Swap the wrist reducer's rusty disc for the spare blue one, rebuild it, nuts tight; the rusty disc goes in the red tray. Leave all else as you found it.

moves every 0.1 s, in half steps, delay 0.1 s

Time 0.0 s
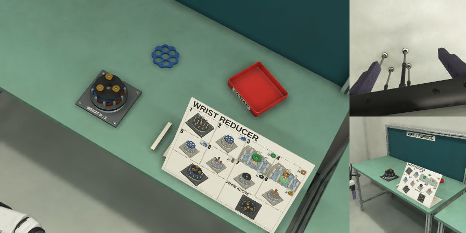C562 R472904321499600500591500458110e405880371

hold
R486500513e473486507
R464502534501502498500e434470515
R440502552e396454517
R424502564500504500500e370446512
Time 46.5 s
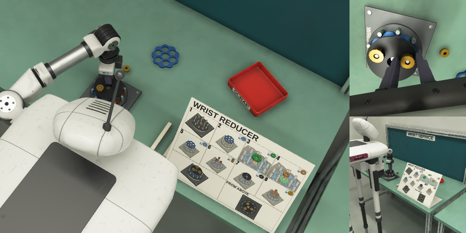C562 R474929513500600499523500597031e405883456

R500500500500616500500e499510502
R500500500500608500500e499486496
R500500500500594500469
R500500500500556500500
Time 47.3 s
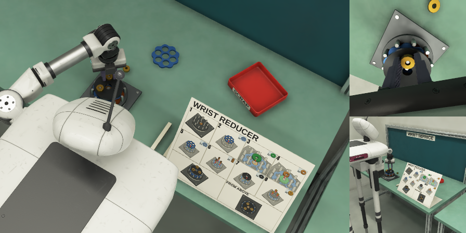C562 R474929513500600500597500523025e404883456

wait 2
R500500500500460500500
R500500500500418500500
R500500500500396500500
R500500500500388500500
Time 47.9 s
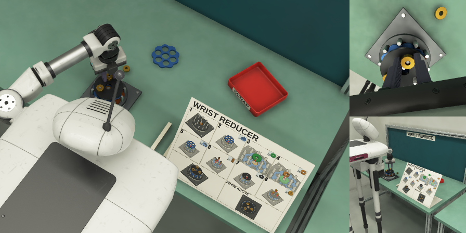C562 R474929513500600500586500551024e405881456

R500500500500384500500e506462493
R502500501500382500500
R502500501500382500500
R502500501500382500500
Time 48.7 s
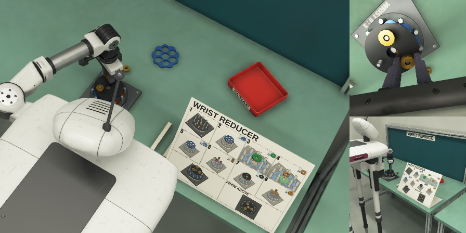C562 R474929513500600499435500576024e407866452

R502500501500382500500e500498500
R502500501500382500500e499502502
R501500502500380500500e499496498
R501500502500380500500e496504499
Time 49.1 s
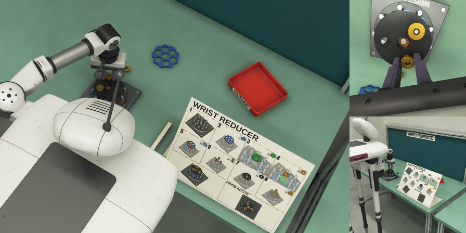C562 R474929513500600499400500497024e407865453

R501500502500382500500
R499500502500382500500e498504499
R499500502500382500500e498504499
R500500500500384500500e501496498
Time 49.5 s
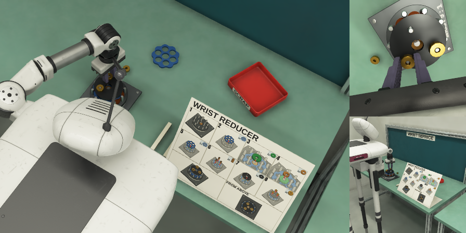C562 R474929513500600499440499420024e407865452

R500500500500392500500e498502499
R500500500500406500510e500500500
R500500500500444500507
R500500500500480500500
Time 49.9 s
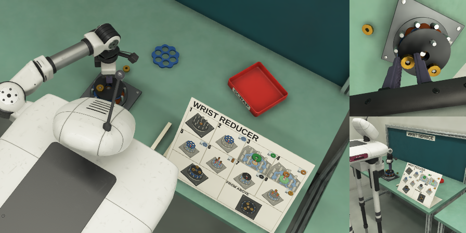C562 R474929513500600499515499401024e407865452

hold
R500500500500506500500
R500500500500540500500
R500500500500578500500
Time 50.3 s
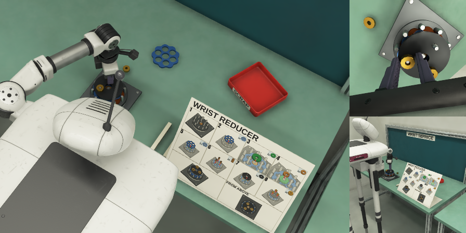C562 R474929513500600499522499402031e407864452

R500500500500602500500
R500500500500612500500
R500500500500616500500e492540508
R500500500502618501500
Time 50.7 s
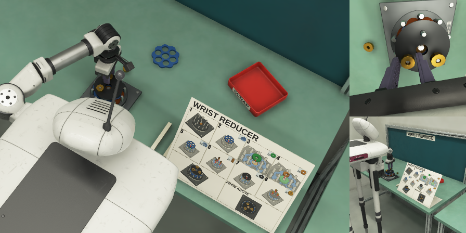C562 R474929513500600499454499411031e406870454

R499502502502618501500
R500500500500618500500
R500500500500618500500
R500500500500618500500e498534508
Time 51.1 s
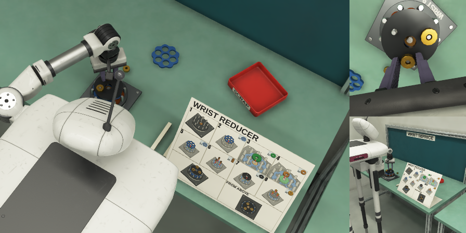C562 R474929513500600499402500479031e405878455

R500500500500618500500
R500500500500618500500e499508502
R500500500500618500500e501490498
R500500500500618500500
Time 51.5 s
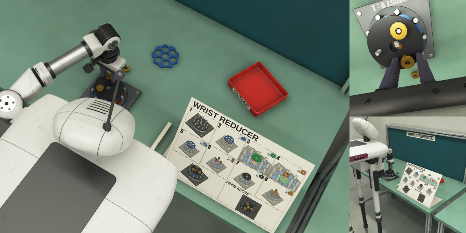C562 R474928513500600499422501563031e405883456

R498500499500618500500
R500500500500620500500e501490498
R500500500500620500500
R500500500500618500500
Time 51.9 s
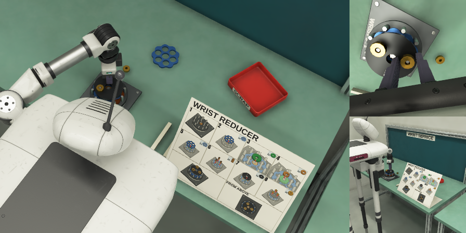C562 R474929513501600499489501599031e405883456

R500502500500618500500e502496501
R500500500500616500500e502484499
R500498500500608500500
R500500500500592500469
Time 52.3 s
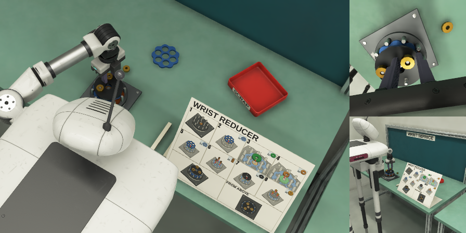C562 R474929513500600499570500571031e405882456

R500502500500556500500
R500500500500520500500
hold
R500500500
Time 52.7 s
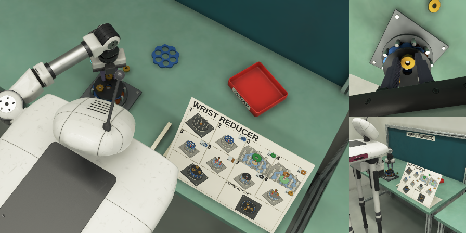C562 R474929513500600499597500523025e405885457

hold
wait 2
R500500500500460500500
R500500500500420500500
R500498500500398500500
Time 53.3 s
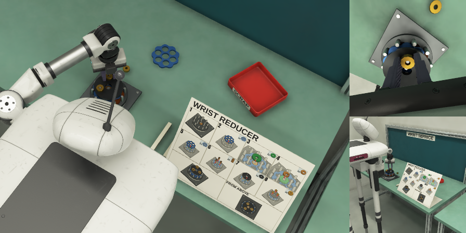C562 R474929513500600499594500535024e405884457

R500498500500388500500
R500498500500382500500
R500498500500382500500
R500498500500382500500
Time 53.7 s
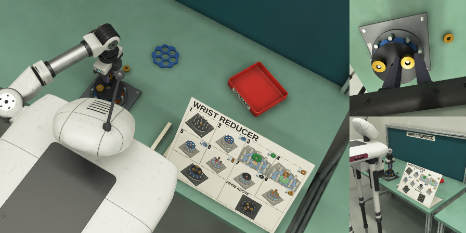C562 R474929513500600499539501592024e405878455

R500498500500382500500
R502498501500382500500
R502496501500382500500
R502496501500382500500
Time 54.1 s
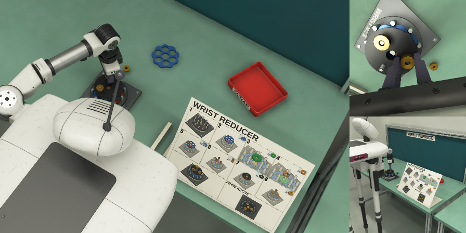C562 R474929513500600499453501588024e406871453

R500496500500382500500e507474496
R500496500500380500500e504488499
R502496501500380500500e502492499
R502496501500382500500e499502502
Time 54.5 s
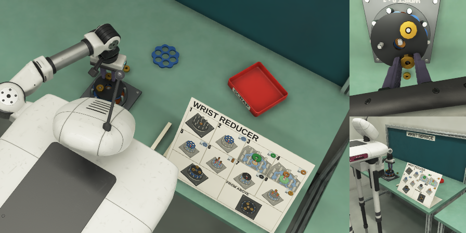C562 R474928513500600499402500519024e407865452

R502496501500382500500
R500494500500382500500e499504502
R500494500500382500500
R500494500500382500500e500502500
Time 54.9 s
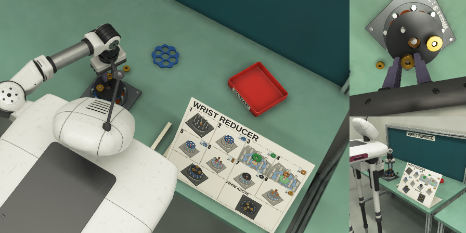C562 R474928513500600499423499436024e407865452

R500494500500384500500e500500500
R502494501500392500500
R500494500500406500500
R500500500500444500500
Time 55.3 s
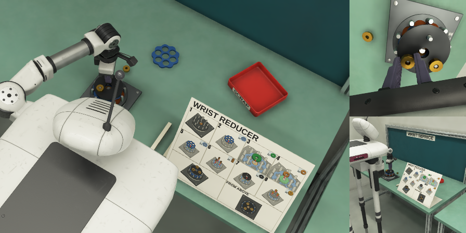C562 R474928513500600499498499400024e408863452

R500500500500480500500
hold
hold
R502476501500524500500
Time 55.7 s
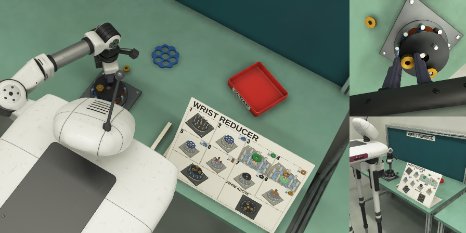C562 R474928513500600499524499403024e409860451

R509456505500550500500e502506509
R534462520500578500500e512518539
R559482533500598500500e529528568
R574498541500606500500
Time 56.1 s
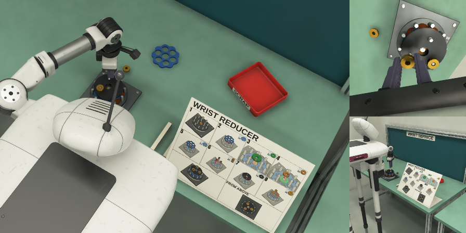C562 R478921515500600500489500401024e410862455

R576508542500608500500
R569518536500610500500
R560530531501610498500
R548542528501608498500
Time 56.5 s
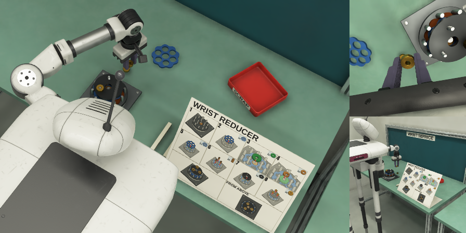C562 R493922523500600499420499440024e419869472

R538554521502608499500
R525566513502608499500
R514576508500608500500
R507576506500600500500
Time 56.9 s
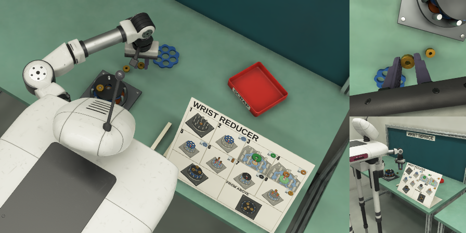C562 R502934527500600499401500517024e425880480

R501570502501584498500
R500552500502554499500
R500534500502524501500
R501516498500508500500e498514499
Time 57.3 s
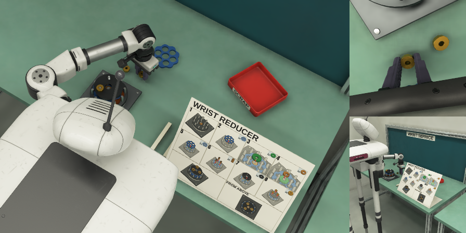C562 R503949528500600499429501570024e425889482

Re500508500
hold
hold
R500502500500498500510
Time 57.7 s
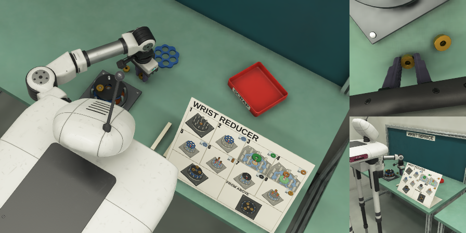C562 R503950528500600500432500573024e425890482

R500500500
hold
hold
hold
hold
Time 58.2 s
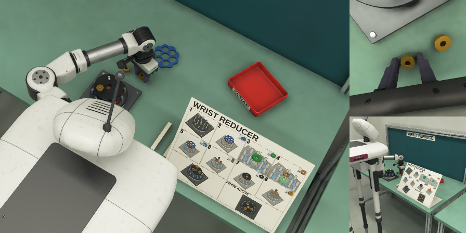C562 R503951528500600500431500572034e425890482

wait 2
R500474500500510500500
R500446500500524500500
R497426497500554500500
R495420495500584500500
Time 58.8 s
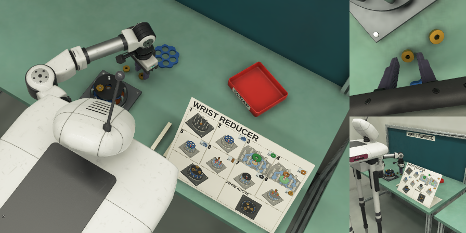C562 R503943528500600500441500581034e425887481

R486424490500600500500
R478434483500604500500
R467448476500604500500e476480475
R461460469499604502500e470476467
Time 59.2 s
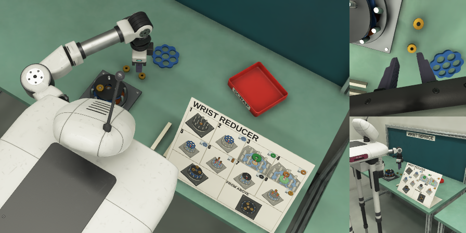C562 R499927525501600500512500599034e423882479

R449474461499604502500e459482453
R440486454500604500500e450482439
R433496448500604500500e446498431
R428502445499604502500e446496423
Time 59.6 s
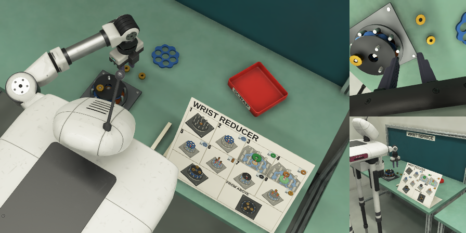C562 R487922517500600500578500562034e414877469

R424504444498602501500e446506417
R428502445498598499500e454496413
R442504455500582500500e466498426
R457504467499562502500e475508447
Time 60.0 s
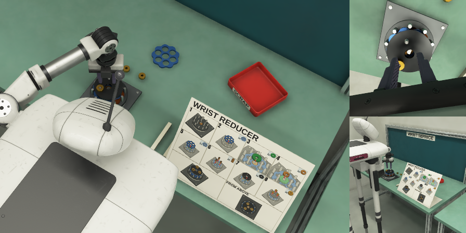C562 R472923505501600500600499493034e402878451

R476502481498534501500
hold
R500500500500502500500
hold
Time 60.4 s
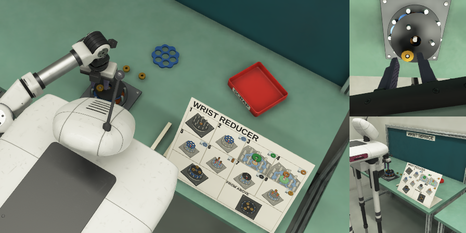C562 R467923501500600499596499472034e399879443

hold
R500512500
R500522500
R499524502
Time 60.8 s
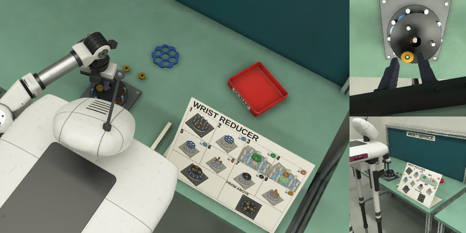C562 R468925501500600499596499471034e399880443

R500520500
R500516500
R498510499
R498506499
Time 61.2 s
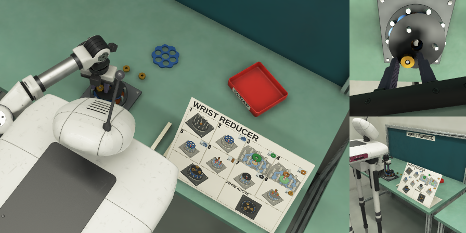C562 R467929502500600499596499471034e399882444

R500502500
hold
R500500500500500500466
hold
hold
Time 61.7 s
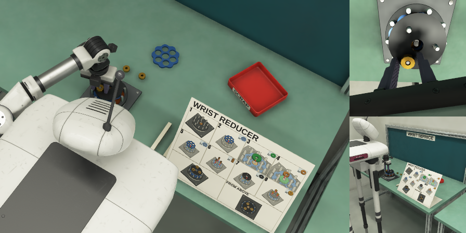C562 R467929502500600499596499471034e399883443

hold
hold
hold
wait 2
R500500500500462500500
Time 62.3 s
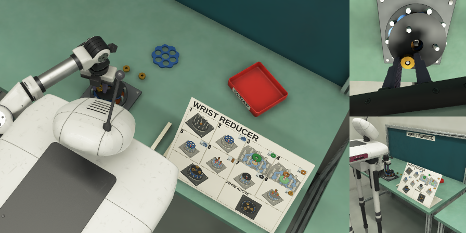C562 R467929501500600499596499471024e399883443

R500500500500424500500
R500500500500402500500
R500500500500392500500
R500500500500390500500
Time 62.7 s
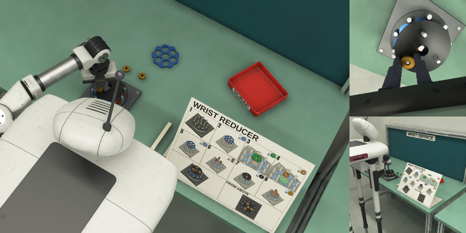C562 R467929501500600500596500527024e399879442

R500500500500390500500e508458492
R500500500500390500500
R500500500500390500500
R500500500500390500500
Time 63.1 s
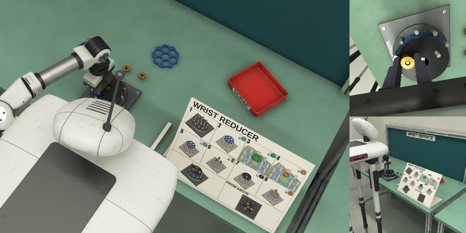C562 R467929501500600500545500589024e400870440

R500500500500390500500
R500500500500388500500e502492499
R500500500500388500500e499504502
R500500500500390500500e497510503
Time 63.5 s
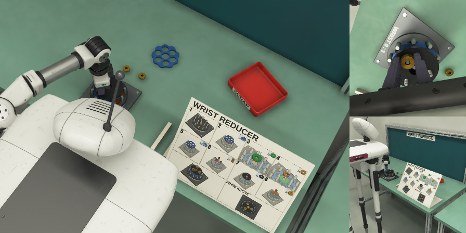C562 R467929501500600499464501593024e402865439

R500500500500390500500
R500500500500390500500e499504502
R500500500500390500500e499504502
R500500500500390500500e499504502
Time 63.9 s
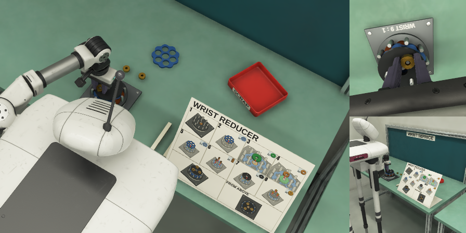C562 R467929501500600499407500537024e402865439

R500500500500388500500e500500500
R500500500500388500500e502494499
R500500500500390500500e500502500
R500500500500390500500e502494499
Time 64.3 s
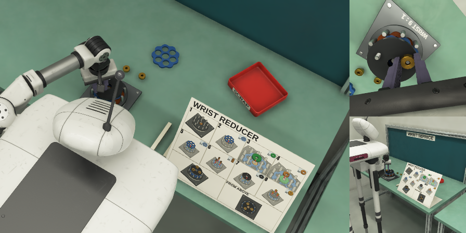C562 R467929501500600499410500455024e402865439

R500500500500390500500e499504502
R500500500500390500500e500500500
R500500500500390500500e500500500
R500500500500398500500e501502502
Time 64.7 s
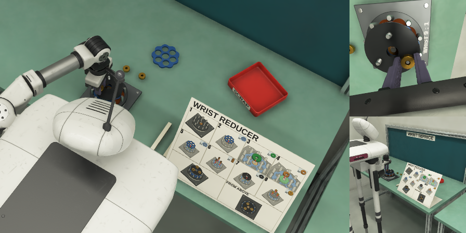C562 R467929501500600499472499404024e402865439

R500500500500414500510
R500500500500448500507
hold
R500500500500498500500
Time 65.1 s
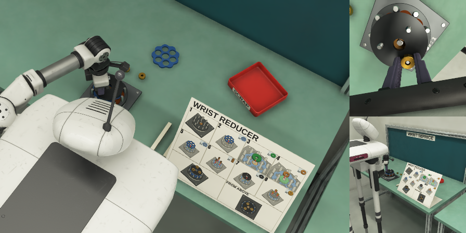C562 R467929501500600499523499403030e402863439

R500500500500506500500
R500498500500540500500e496520507
R500500500500576500500
R499500502500600500500
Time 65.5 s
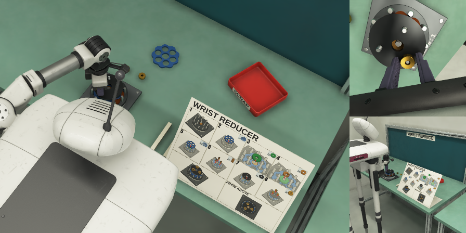C562 R467929501500600499503499400031e402865439

R500500500500614500500
R500500500500618500500
R500502500500618500500e493542511
R500500500500618500500
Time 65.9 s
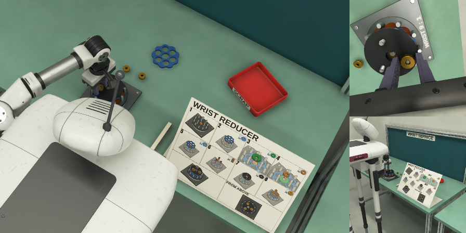C562 R467929501500600499427499431031e400873441

R500500500500618500500
R500500500500618500500
R500500500500618500500
R500500500500618500500e499508502
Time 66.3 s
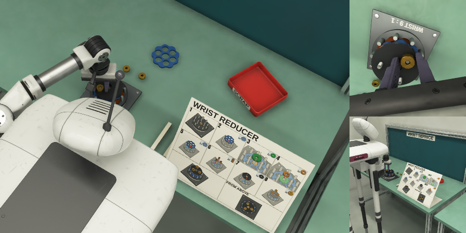C562 R467929502500600499401500513031e399881443

R500500500500618500500e499498498
R498500499500618500500
R500500500500618500500e499498498
R500502500500618500500
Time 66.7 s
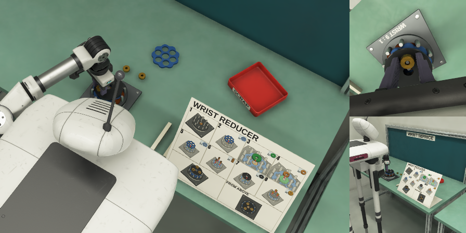C562 R467929502500600499438500579031e399883444

R501500498500618500500e499510502
R500500500498618499500e499494498
R499500502500618500500e502494501
R500500500500618500500e498506499
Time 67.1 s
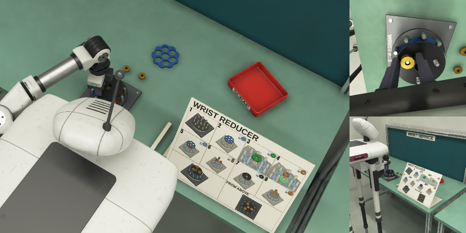C562 R467929502500600499533501594031e399883444

R501500498500618500500e501494498
R500500500500608500500e501492498
R500500500500592500469
R500500500500556500500
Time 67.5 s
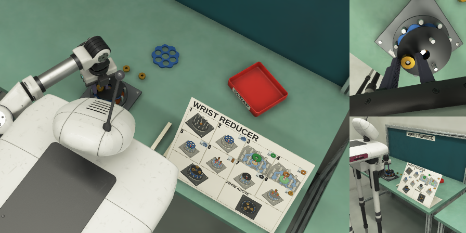C562 R467929501500600499592500539031e399882443

R500500500500520500500
hold
hold
hold
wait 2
